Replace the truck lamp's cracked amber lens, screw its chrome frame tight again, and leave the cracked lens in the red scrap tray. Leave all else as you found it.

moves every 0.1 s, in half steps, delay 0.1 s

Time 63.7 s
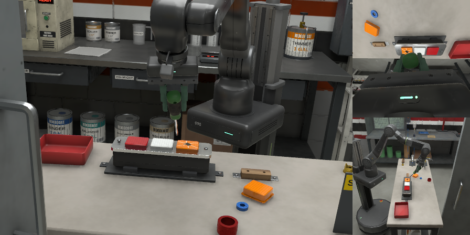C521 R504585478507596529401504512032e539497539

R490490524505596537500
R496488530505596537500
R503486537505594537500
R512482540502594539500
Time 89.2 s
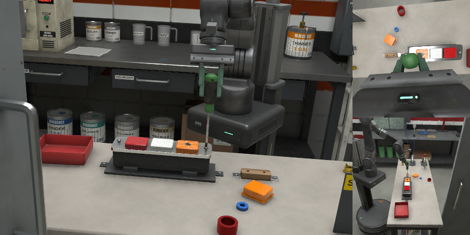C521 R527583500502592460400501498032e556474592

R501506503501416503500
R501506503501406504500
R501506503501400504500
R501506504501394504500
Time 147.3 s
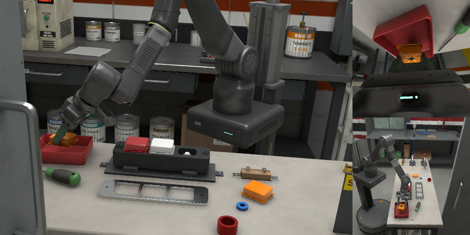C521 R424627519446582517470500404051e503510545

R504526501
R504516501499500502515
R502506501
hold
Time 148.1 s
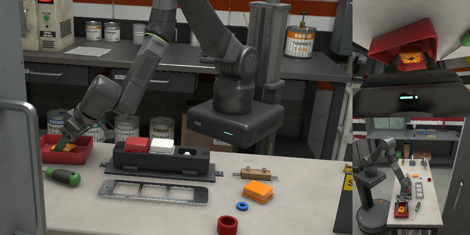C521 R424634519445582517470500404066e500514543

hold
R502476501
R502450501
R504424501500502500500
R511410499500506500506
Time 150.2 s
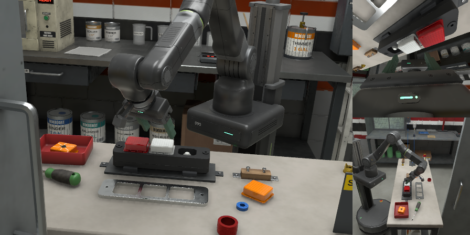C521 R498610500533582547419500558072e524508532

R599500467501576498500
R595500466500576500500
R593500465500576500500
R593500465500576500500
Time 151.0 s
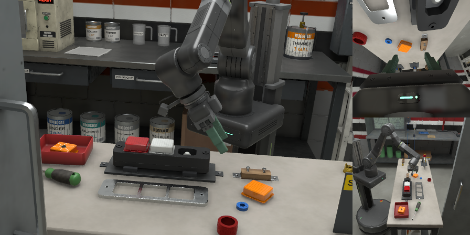C521 R539610484556582491517500599072e537494544

R578510468498570499500
R565520475500560500500
R538534485500538500500
R514540496
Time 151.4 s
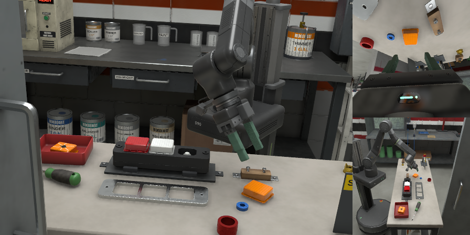C521 R555613477546582466560500580072e548489549

R500526500500504500500
R499508502
hold
hold
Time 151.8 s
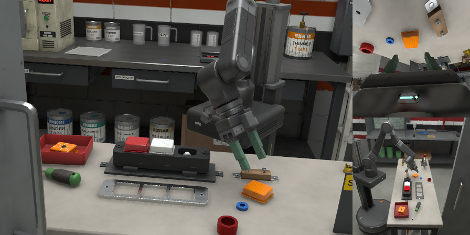C521 R555618476545582464563500578072e548491546

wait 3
R499498504
hold
R499498504
hold
hold
R505514497
R513532492500498500500
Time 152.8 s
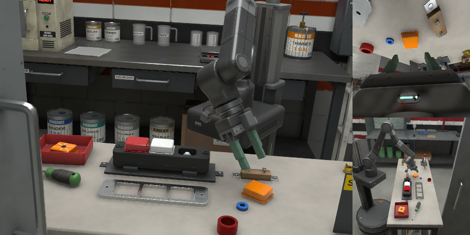C521 R555618477545582464563500578072e548491546

R521548486
R524556485
R516548490
R508536496
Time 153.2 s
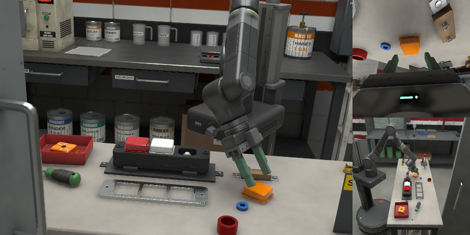C521 R560629473545582465562500579072e549497538

R504528501
R501524503
R499512504
R499502504
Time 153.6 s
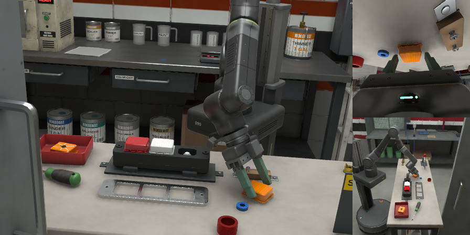C521 R560635473545582465562500579072e548501532

hold
R499498502500498500496
hold
hold
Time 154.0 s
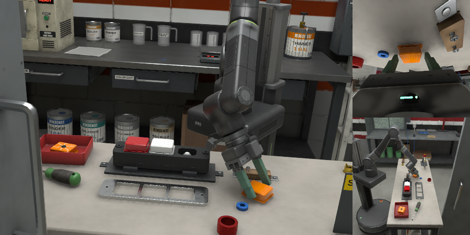C521 R560635473545582465561500579072e548502532

hold
R501498503498500499496
hold
R499498504500502500496
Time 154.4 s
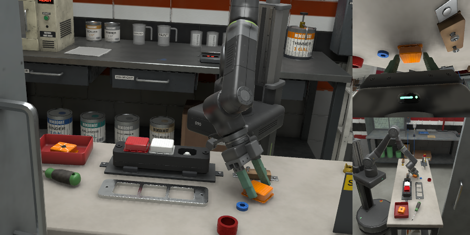C521 R560635473546582465561500579064e548502532

hold
R499498502500500500496
hold
R501498503500500500496
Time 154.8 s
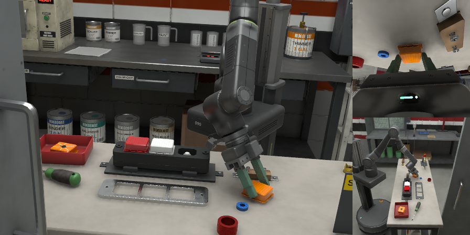C521 R560635473545582465562500579056e548502532

hold
R499498502500500500496
R499498502
hold
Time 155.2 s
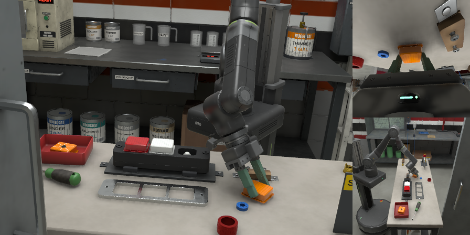C521 R560635473545582465562500579051e548502532

hold
R501474504500500500496
R501448504
R499424504
R499408504498496499500
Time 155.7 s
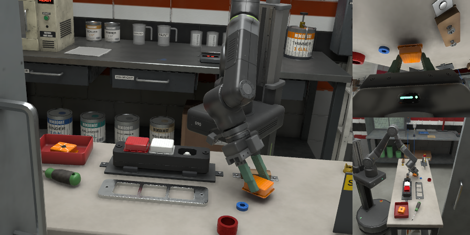C521 R560630473545582465562500579051e549498536

R496402507498484499500
R492408512500470500500
R486434518500450500500
R479462525500434500500
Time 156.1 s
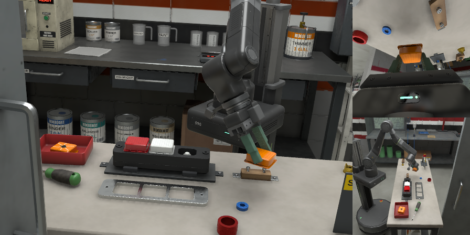C521 R559610474549582470552500585051e550489548

R474484527501428498500
R474496529501426498500
R473500531500428500500
R473500531500428500500
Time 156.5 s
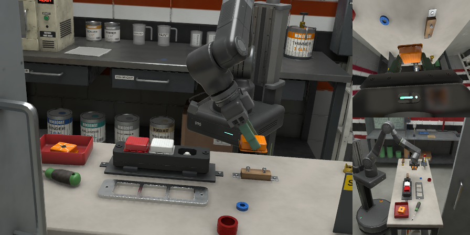C521 R554605480558582499502500600051e546493544

R471498531502426501500
R469500530502426501500
R468500527500428500500
R466498527500428500500
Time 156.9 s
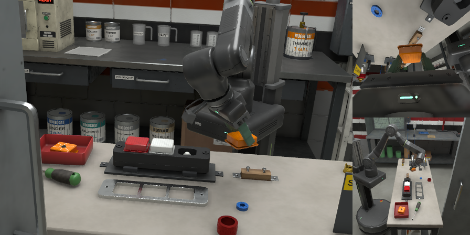C521 R548605486549582530449500586051e546498536

R466498527500428500500
R466500527500428500500
R464500526500428500500
R463498524500428500500
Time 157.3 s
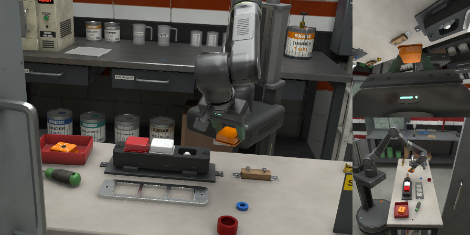C521 R540605491527581551411500546051e549501532

R462498521499426502500
R462498519497426501500
R462498519498428499500
R460500519500428500500
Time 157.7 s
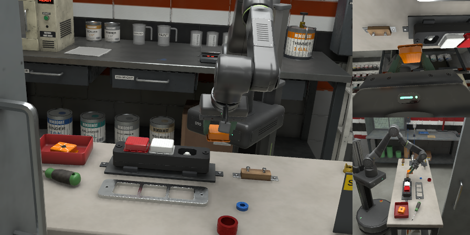C521 R532605495495582557400500492051e554500533

R463500515500428500500
R464498514500428500500
R464498514499426502500
R465498512499426502500
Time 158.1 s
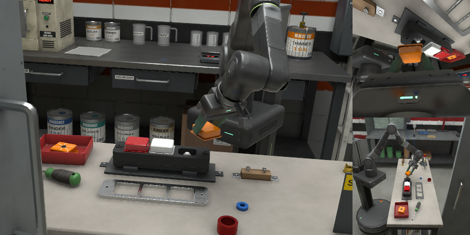C521 R524605498467582547419500441051e558496538

R467498512498428499500
R469500511498428499500
R470506509500432500500
R474516508500438500500
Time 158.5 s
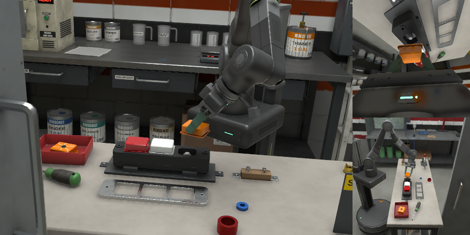C521 R516605500446582521463500407051e559489548

R486532506498462499500
R494538504498486499500
R499526502
R499508502500500500500
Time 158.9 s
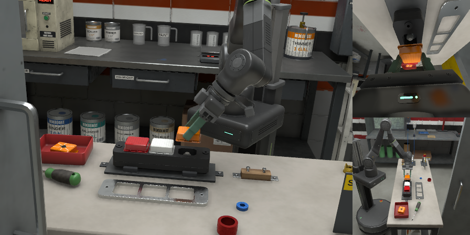C521 R513611501443582504492500400051e557488549

hold
R499498502
hold
hold
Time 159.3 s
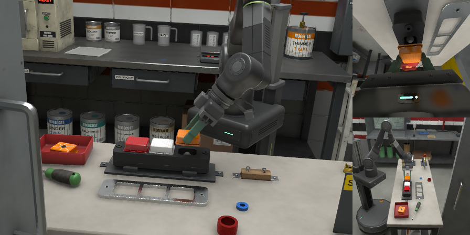C521 R513612501443582504493500400051e557489548

hold
R499506502
R499514502
R499520502
R499524502
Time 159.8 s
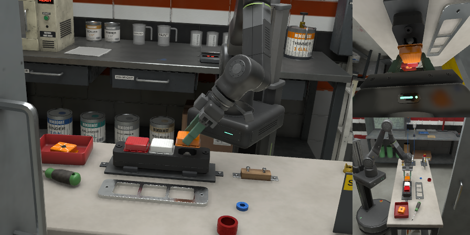C521 R513614501443582504492500400051e557490547

R499522502
R499516504
R499510504
R499508502
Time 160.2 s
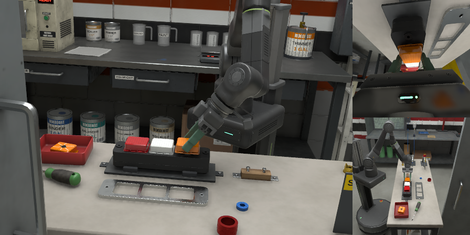C521 R513619501442582504492500400051e557492543

R499506502
R499504502
R501502503
hold
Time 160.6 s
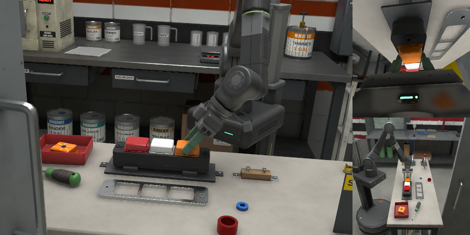C521 R512620501443582504492500400051e557493542

hold
R499502502500500500517
hold
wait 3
R499498502
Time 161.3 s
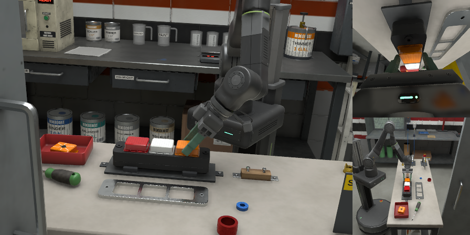C521 R513621501443582504492500400068e557493542

hold
hold
hold
R499480502
R498460499
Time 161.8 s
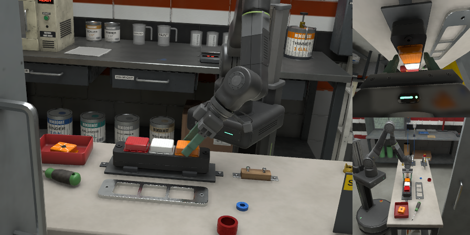C521 R513621501443582504492500400068e557493542

R494442492
R484436478501500498536
R469454448499500496500
R452480421500500494500
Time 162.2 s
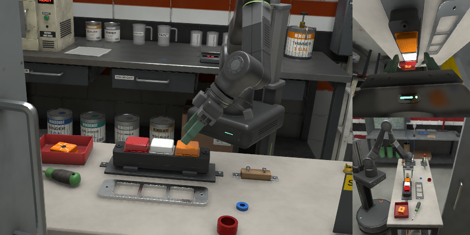C521 R511610499443582504492500400068e557489549

R444498408501500492500
R445504409498500493500
R452516421497500495500
R461530439499500496500
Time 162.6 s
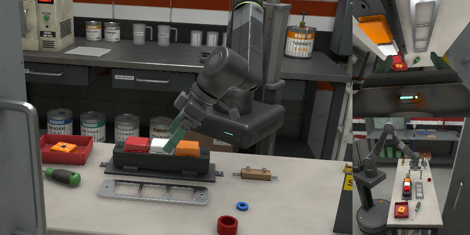C521 R500608480448585504492500400104e550495540

R478538465
R493534489
R501518503
hold
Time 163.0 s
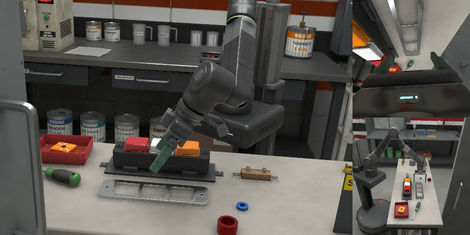C521 R494615470450586505492501400104e547502531

hold
hold
hold
R497518503
R492540504
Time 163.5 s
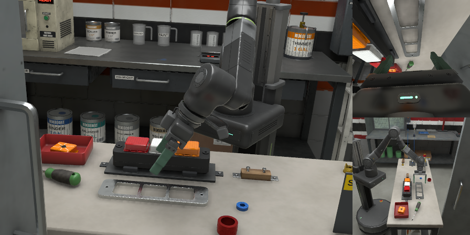C521 R494616471450586504492500400104e547503531

R491560503
R491568503
R493560502
R495544503498498499500
